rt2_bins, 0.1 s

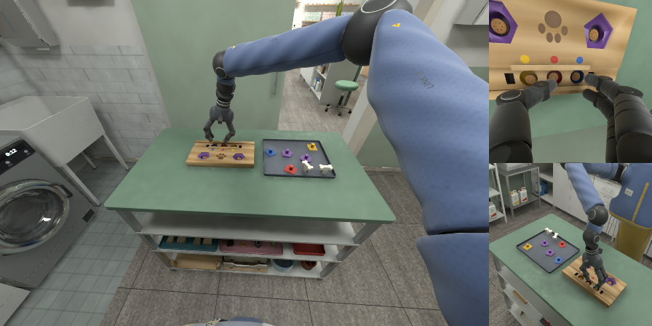R 861 176 74, 0 22 -98, 1 98 22, 48, tips 0 -36 177, 15 35 178, -15 34 178. Base. Camera 142 2 556, 74 4 -67, 6 -100 0

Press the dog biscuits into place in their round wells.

0 127 128 123 128 128 128 172 128 128 128 128 128 128 128 128 128 128 128 128
